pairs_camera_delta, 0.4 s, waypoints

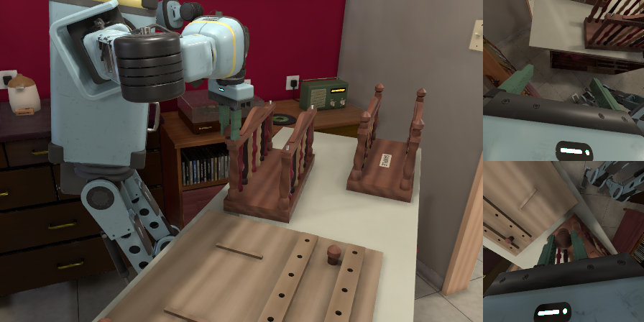R -27 -69 954, -2 91 42, -64 -33 69, 28. L -76 -393 1532, 55 84 3, -50 36 -79, 110. Base. Camera 585, 2 -91 -42

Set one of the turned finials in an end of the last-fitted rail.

R: position x=+0 y=+0 z=+0 grip=-28 | L: position x=+1 y=+0 z=+0 | base forward=+6 left=-12 turn_left=+10.1
